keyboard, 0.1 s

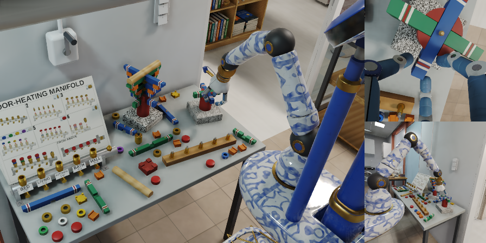R 232 1096 1469, -13 95 27, 95 4 32, 37, tips 0 -27 147, 23 14 147, -23 13 147. Base. Camera 1964, 6 64 76, 100 -9 0

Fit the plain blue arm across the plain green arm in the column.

> r4 z2
